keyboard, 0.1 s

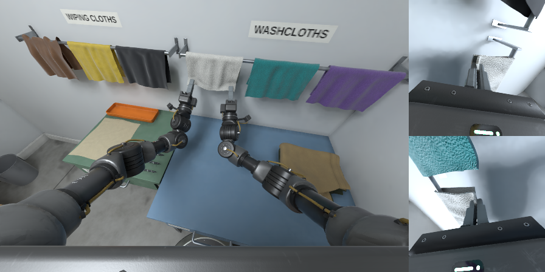R 124 395 609, 5 -51 86, 9 86 51, 4. L -59 386 653, 24 -51 82, -10 -86 -50, 4. Base. Head 0 50. Camera 1486, 0 77 64, 100 0 0

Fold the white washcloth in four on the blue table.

R> f1 x2 L> x2
